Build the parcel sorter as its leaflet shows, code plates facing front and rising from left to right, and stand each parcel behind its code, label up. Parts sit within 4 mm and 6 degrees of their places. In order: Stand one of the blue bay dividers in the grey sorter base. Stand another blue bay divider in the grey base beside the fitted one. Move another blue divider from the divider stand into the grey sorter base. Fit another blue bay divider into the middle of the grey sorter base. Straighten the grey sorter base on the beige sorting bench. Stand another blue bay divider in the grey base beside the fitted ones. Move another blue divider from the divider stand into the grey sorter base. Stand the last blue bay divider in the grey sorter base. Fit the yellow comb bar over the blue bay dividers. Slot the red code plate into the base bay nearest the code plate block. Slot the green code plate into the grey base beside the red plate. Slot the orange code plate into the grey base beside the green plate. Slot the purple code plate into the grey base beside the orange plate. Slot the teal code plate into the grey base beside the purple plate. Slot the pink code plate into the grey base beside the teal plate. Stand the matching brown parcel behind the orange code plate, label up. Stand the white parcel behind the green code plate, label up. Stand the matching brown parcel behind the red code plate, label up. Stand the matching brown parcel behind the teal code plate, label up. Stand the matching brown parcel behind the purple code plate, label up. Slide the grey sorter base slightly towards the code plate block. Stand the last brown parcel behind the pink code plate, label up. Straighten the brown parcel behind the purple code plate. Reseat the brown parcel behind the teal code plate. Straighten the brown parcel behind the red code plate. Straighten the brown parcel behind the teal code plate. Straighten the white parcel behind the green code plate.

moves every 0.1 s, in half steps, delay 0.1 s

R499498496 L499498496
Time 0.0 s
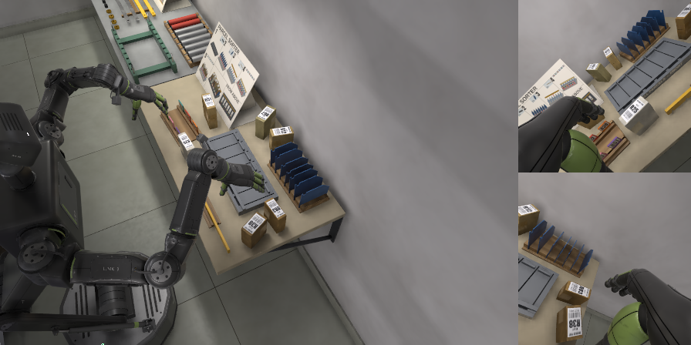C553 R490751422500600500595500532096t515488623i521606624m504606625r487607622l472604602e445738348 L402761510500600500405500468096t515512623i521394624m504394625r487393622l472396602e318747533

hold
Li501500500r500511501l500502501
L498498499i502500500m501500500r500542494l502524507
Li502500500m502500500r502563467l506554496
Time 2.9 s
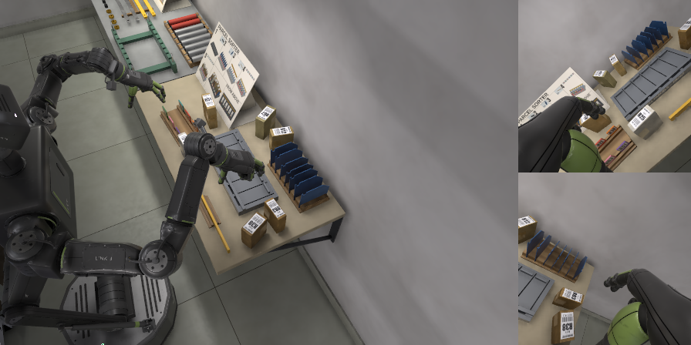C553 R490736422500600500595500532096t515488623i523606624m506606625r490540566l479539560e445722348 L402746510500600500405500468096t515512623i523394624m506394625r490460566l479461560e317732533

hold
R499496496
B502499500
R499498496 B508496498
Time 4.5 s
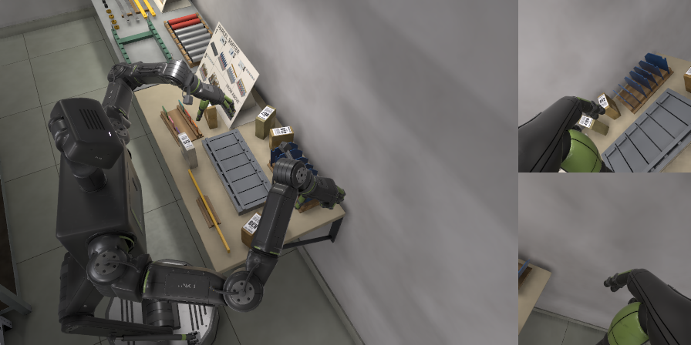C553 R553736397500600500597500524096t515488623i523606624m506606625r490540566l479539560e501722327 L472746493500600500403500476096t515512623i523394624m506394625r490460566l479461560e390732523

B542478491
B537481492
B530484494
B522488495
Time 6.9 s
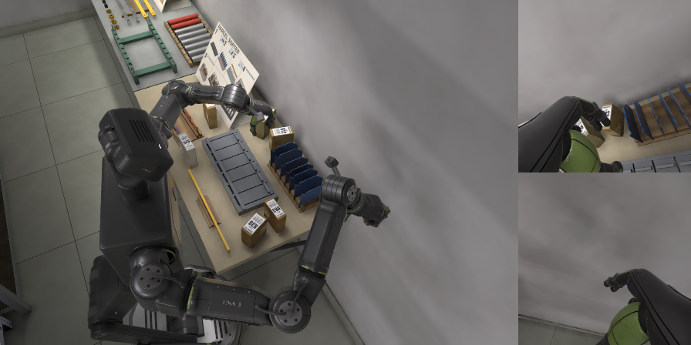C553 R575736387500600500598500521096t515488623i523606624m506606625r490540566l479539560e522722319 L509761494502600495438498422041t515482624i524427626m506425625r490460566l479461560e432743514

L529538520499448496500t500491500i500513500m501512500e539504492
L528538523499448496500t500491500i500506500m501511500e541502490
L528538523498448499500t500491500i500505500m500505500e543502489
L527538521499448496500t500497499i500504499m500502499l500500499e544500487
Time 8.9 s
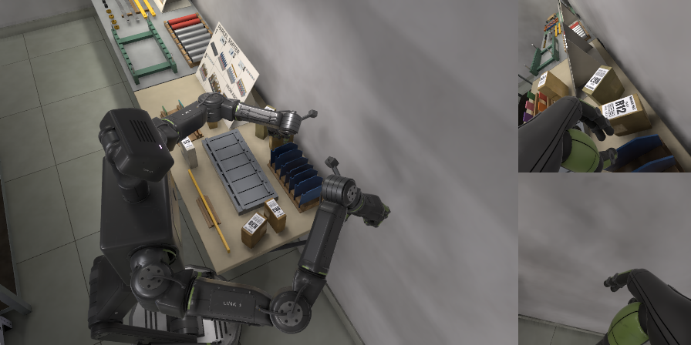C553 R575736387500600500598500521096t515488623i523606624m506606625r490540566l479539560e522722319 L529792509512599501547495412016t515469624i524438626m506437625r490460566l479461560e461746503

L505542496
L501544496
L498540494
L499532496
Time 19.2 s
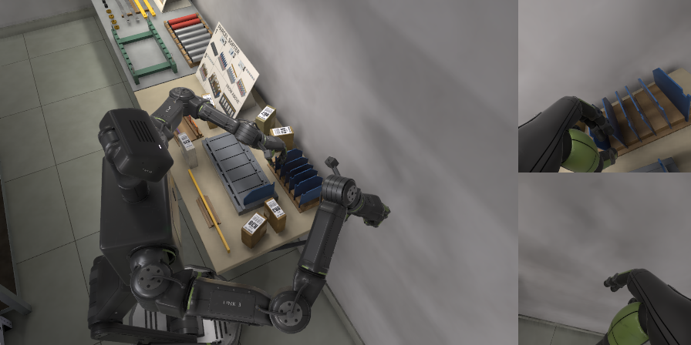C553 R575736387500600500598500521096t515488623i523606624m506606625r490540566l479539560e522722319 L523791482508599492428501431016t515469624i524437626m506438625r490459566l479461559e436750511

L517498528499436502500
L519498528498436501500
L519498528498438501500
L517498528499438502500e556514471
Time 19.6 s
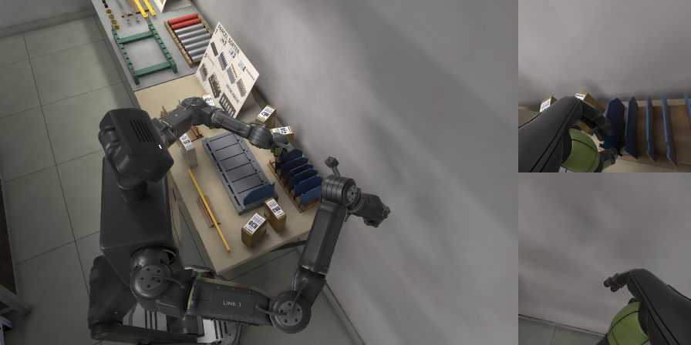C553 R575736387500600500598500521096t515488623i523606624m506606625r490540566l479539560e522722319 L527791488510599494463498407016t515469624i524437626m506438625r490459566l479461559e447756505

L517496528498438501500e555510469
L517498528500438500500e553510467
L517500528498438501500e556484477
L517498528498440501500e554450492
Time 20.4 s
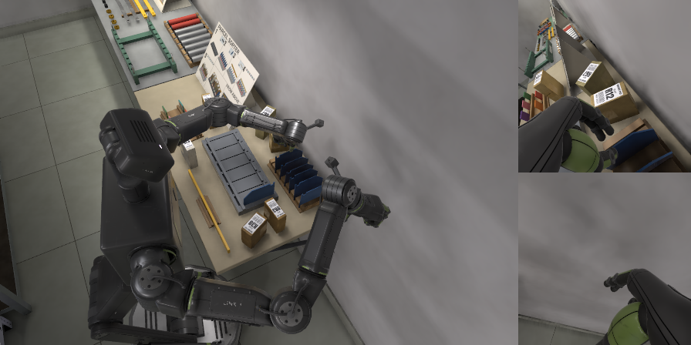C553 R575736387500600500598500521096t515488623i523606624m506606625r490540566l479539560e522722319 L534793500513599501547495412016t515469624i524437626m506438625r490459566l479461559e467746498

L498516501e506508492
L498504499
hold
hold
L498518499499500498500
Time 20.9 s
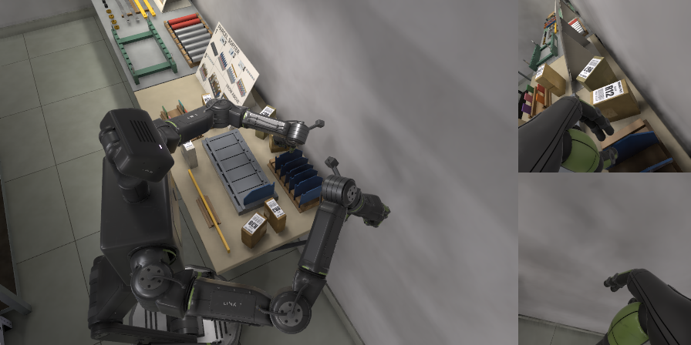C553 R575736387500600500598500521096t515488623i523606624m506606625r490540566l479539560e522722319 L534795501512599501548495412016t515469624i524437626m506438625r490459566l479461559e467747497

L498540499
L497546497
L498538494
L499522496
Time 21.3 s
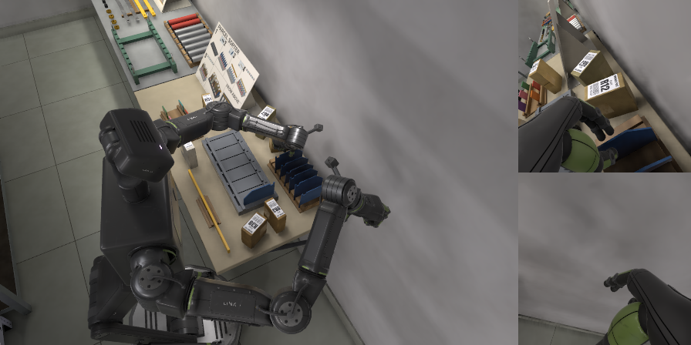C553 R575736387500600500598500521096t515488623i523606624m506606625r490540566l479539560e522722319 L534804500513599500548494412016t515469624i524437626m506438625r490459566l479461559e467751496

hold
hold
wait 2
Lt500495500i500506500m500505500
hold
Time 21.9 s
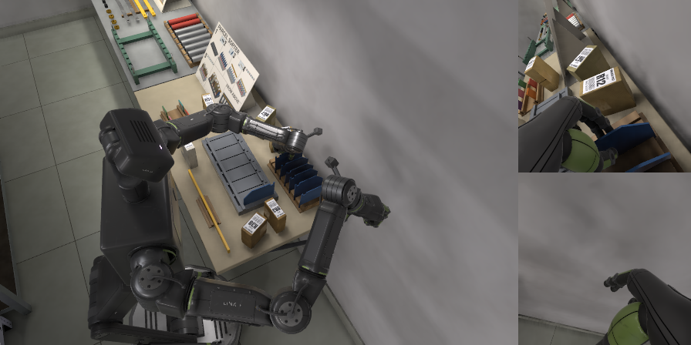C553 R575736387500600500598500521096t515488623i523606624m506606625r490540566l479539560e522722319 L534805500513599501548494412016t515469624i524437626m506438625r490459566l479461559e467752496

Lt500495500i500507499m500505500
Lt500495500i500507499m500505500
Lt500496500i500506500m500505500
Lt500496500m500505500
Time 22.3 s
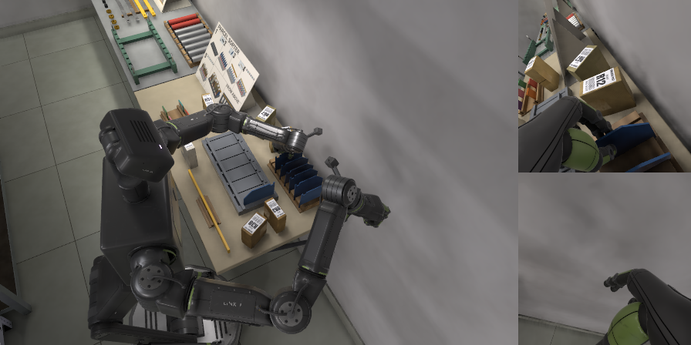C553 R575736387500600500598500521096t515488623i523606624m506606625r490540566l479539560e522722319 L534805500513599501548494412001t515462625i524446626m506445625r490459566l479461559e467752496

Lt500498499i499501499m500500499
Lt500493497i499503498m500501498r500500498l500500499
Lt501489496i499504498m500503498r500500497l500500497
Lt501491497l501500497
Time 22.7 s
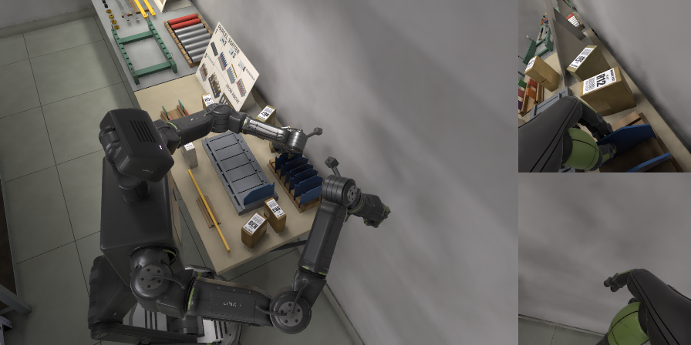C553 R575736387500600500598500521096t515488623i523606624m506606625r490540566l479539560e522722319 L534805500513599501548494412000t515461624i524447625m506446625r490459565l478461558e467752496

L497492497r500500497
L498474499i498505498r500500497l501499498
L496454501500504500500l500500498
L485450505501520502500r500500497l500500498
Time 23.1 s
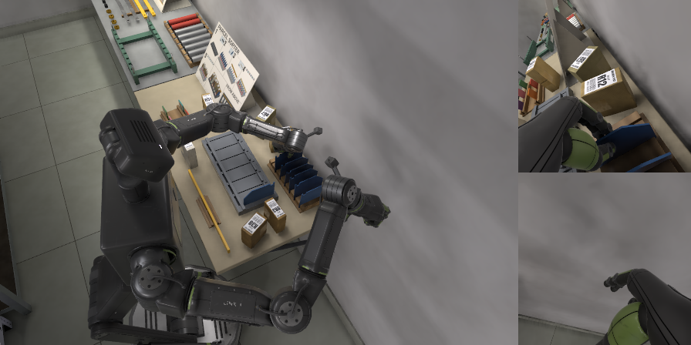C553 R575736387500600500598500521096t515488623i523606624m506606625r490540566l479539560e522722319 L534800501513599500547494412000t515461624i523447625m506446625r490460561l479460555e466750497

L471454507501540502500l500500498
L459466508502554501500e438472550
L454474507503562503500r500499497l500499498e428468551
L452478508503564503500
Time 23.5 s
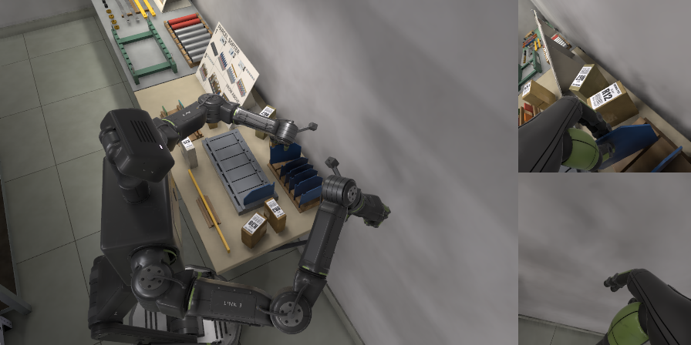C553 R575736387500600500598500521096t515488623i523606624m506606625r490540566l479539560e522722319 L528793502511599498517496401000t515461624i523447625m506446625r490460559l479460553e453744508

L454478507503564503500
L454480506503566503500
L451482504505566503500r500499499l500499499
L451486502505564503500
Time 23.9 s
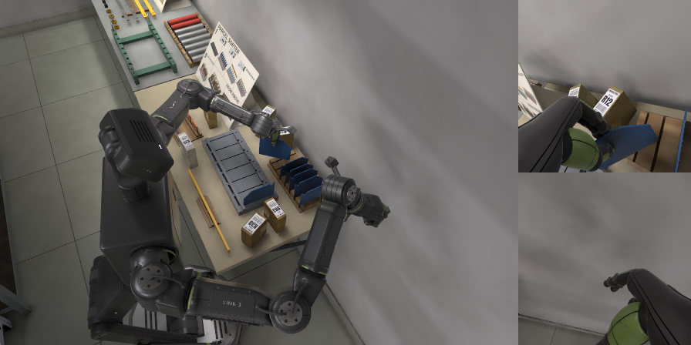C553 R575736387500600500598500521096t515488623i523606624m506606625r490540566l479539560e522722319 L516789504507600497461500408000t515461624i523447625m506446625r490459557l478459551e433737516

L450490500504564501500
L449494498504566499500
L448496495504566499500
L455496489504566499500
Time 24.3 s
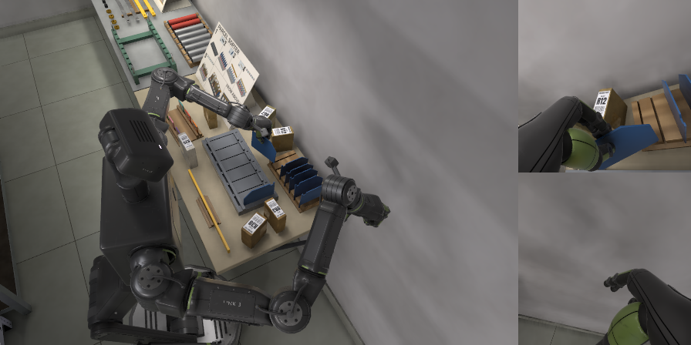C553 R575736387500600500598500521096t515488623i523606624m506606625r490540566l479539560e522722319 L505788504506600498422503438000t515461624i523447625m506446625r490458556l478458551e412727517

L463496480506566498500
L472498469505564496500
L479498458503564497500
L486498452503566497500
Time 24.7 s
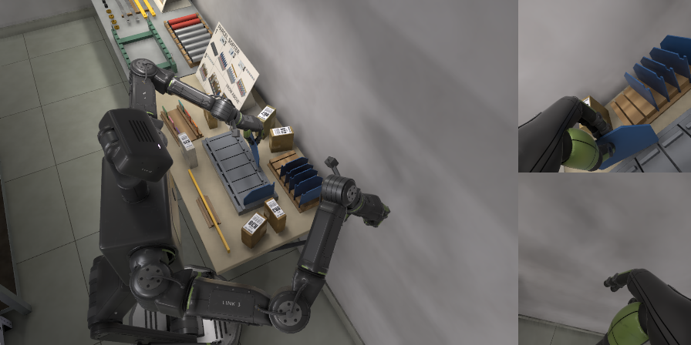C553 R575736387500600500598500521096t515488623i523606624m506606625r490540566l479539560e522722319 L499788500507600499403506477000t515461624i523447625m506446625r490458556l478458551e401719515

L489496451505566494500
L491498450505564494500
L493498448503566495500
L497498447501566496500
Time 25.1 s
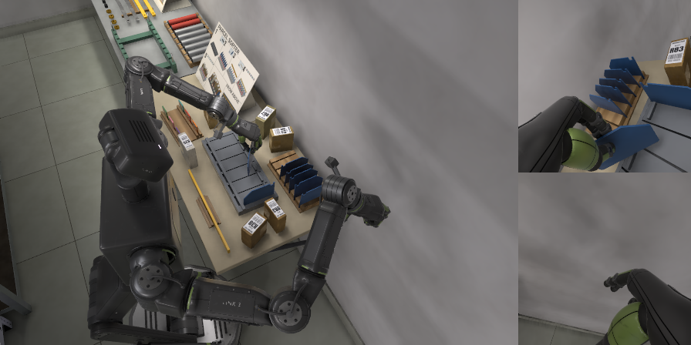C553 R575736387500600500598500521096t515488623i523606624m506606625r490540566l479539560e522722319 L497788487509600498406509533000t515461624i523447625m506446625r490458556l478458551e401719515

L499498448500566494500
L499498448502566493500
L499498448502566493500
L498498451501562496500
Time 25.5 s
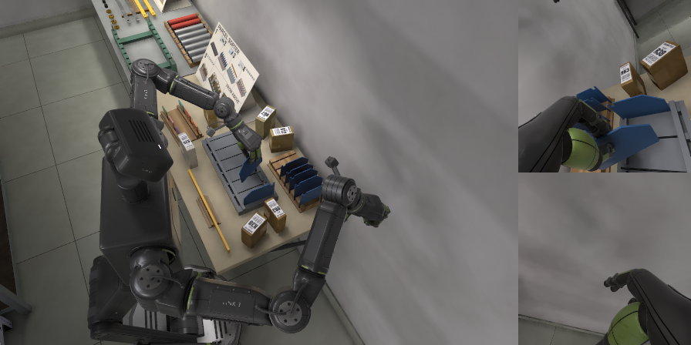C553 R575736387500600500598500521096t515488623i523606624m506606625r490540566l479539560e522722319 L497788478512599494429512569000t515461624i523447625m506446625r490458556l478458551e408724517

L497502457501554496500
L498518471501536498500
L498530486500516500500
L497522497
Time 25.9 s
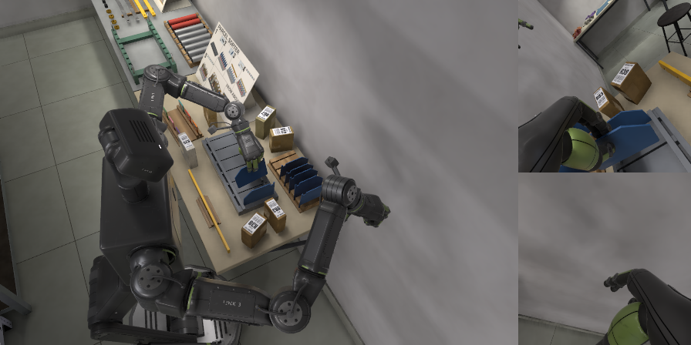C553 R575736387500600500598500521096t515488623i523606624m506606625r490540566l479539560e522722319 L497792470511599490457514589000t515461624i523447625m506446625r490458556l478458551e415730517

L498506499
Le504496501
hold
hold
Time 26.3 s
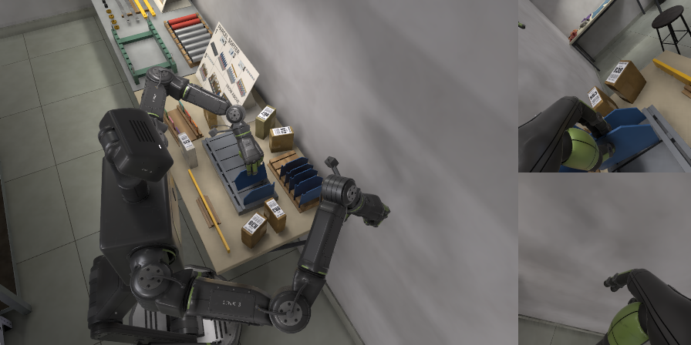C553 R575736387500600500598500521096t515488623i523606624m506606625r490540566l479539560e522722319 L497793470511599490457514589000t515461624i523447625m506446625r490458556l478458551e415729517

L503502495
L504506493
L503508495
L499508496
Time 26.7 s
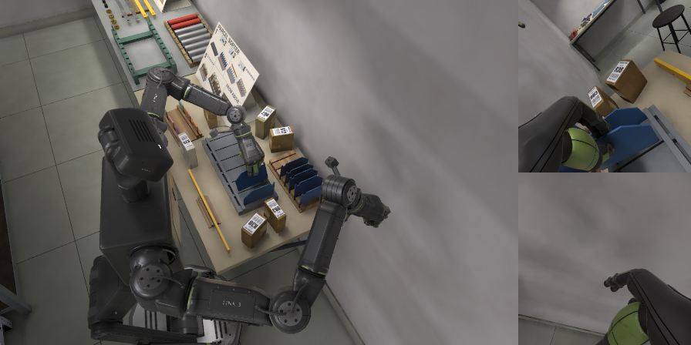C553 R575736387500600500598500521096t515488623i523606624m506606625r490540566l479539560e522722319 L498794470511599490457514589000t515461624i523447625m506446625r490458556l478458551e416730517

hold
hold
hold
L498500499
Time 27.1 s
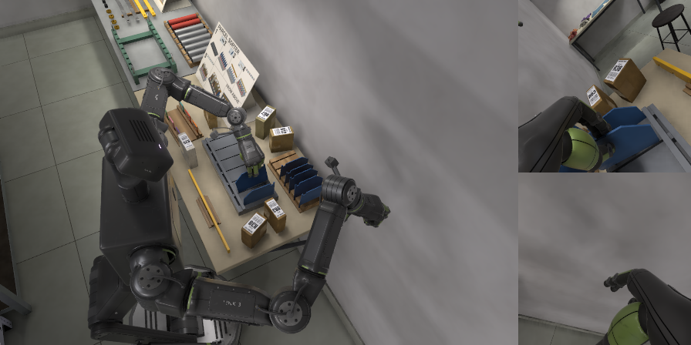C553 R575736387500600500598500521096t515488623i523606624m506606625r490540566l479539560e522722319 L498795469511599490457514589000t515461624i523447625m506446625r490458556l478458551e416731517

L498502501
L496506499
L497510497
L496512493504498501500
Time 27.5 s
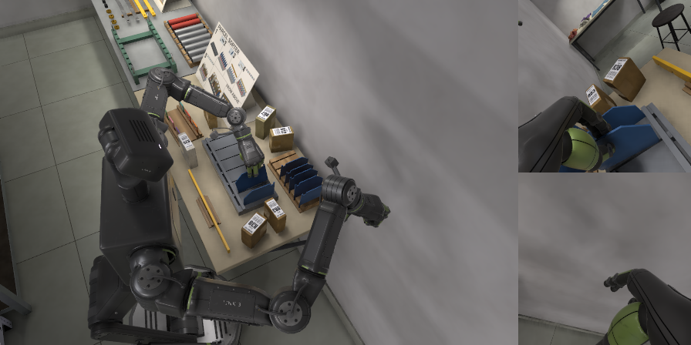C553 R575736387500600500598500521096t515488623i523606624m506606625r490540566l479539560e522722319 L498797470511599490457514589000t515461624i523447625m506446625r490458556l478458551e416731517

L497512490507496504500
L504514493505496511500
L511518497501498516500
L515522502495498518500
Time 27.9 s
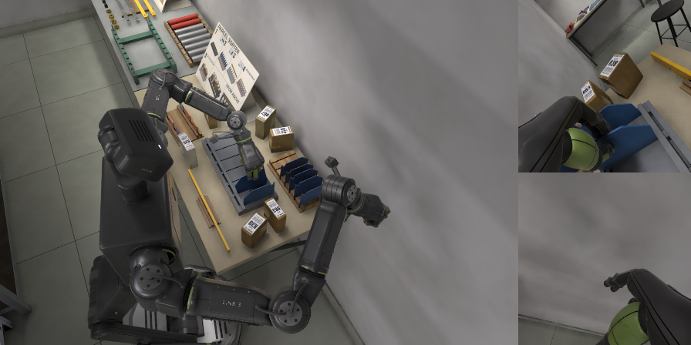C553 R575736387500600500598500521096t515488623i523606624m506606625r490540566l479539560e522722319 L498801469504600494454507588000t515461624i523447625m506446625r490458556l478458551e421734517

L514522504493500517500
L507512502497500509500
hold
L498498499
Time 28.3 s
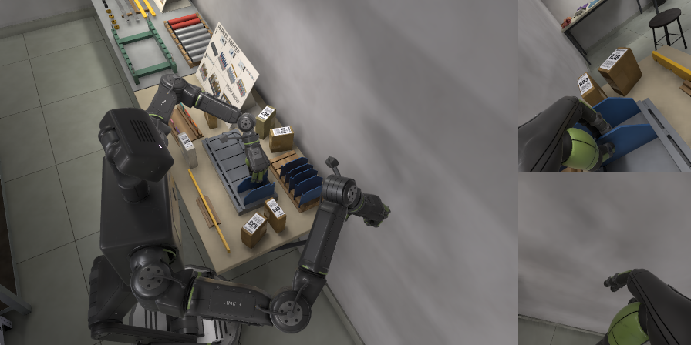C553 R575736387500600499598500521096t515488623i523606624m506606625r490540566l479539560e522722319 L500804469496599490453507588000t515461624i523447625m506446625r490458556l478458551e425737516

L499498498500500500500
hold
Lt501495499i500503499r500499499
Lt500498500i500501500m500501500r500499500
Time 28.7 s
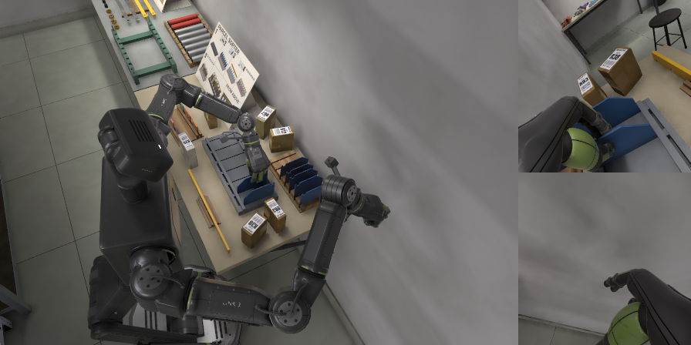C553 R575736387500600500598500521096t515488623i523606624m506606625r490540566l479539560e522722319 L500804469496599490453507588000t515461624i524447625m506446625r490457556l478458551e425737516

L498498499t500501500i500499500m500499500r500501500
L498496499t500503500i500497500m500497500r500501500
Lt500505500i500495500m500495500
L499490498t500507500i500492500m500493500r500501504l501502504
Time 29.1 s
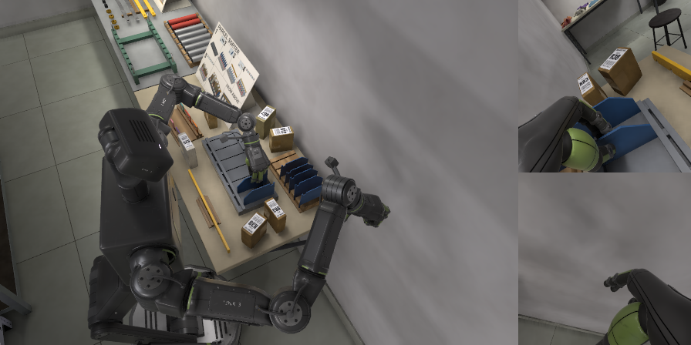C553 R575736387500600500598500521096t515488623i523606624m506606625r490540566l479539560e522722319 L500804470496599490453507588005t515464624i524444625m506443625r490458556l478458551e425737516

L499482498t500505500l500501503
L499466498r500501507l501502506
L500452500500494500500l500501503
L509460503500474500500r500500504l500500503
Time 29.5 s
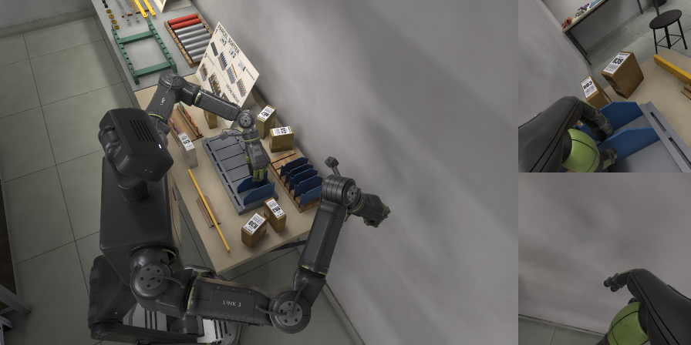C553 R575736387500600500598500521096t515488623i523606624m506606625r490540566l479539560e522722319 L500797470496599490451507587016t515469624i524438626m506438625r490460563l479461557e424735517

L519476509500454500500l500500502
L524486511498442501500r500500502
L524492511498438501500
L526494509500438500500l500500501
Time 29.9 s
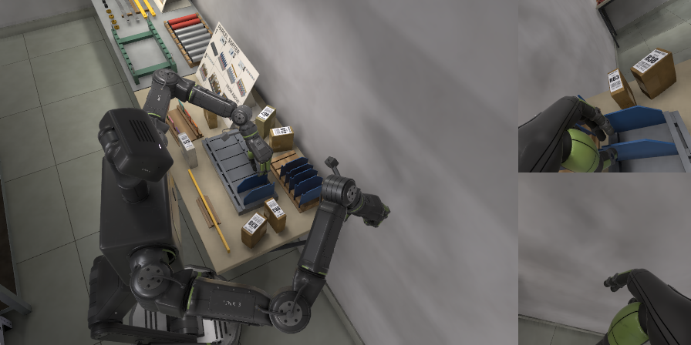C553 R575736387500600500598500521096t515488623i523606624m506606625r490540566l479539560e522722319 L506794473500599488417507556016t515469624i524438626m506438625r490460566l478461558e419732517

L526494509500438500500
L526494509498436501500
L526494511498436501500e511500501
L526494511500436500500
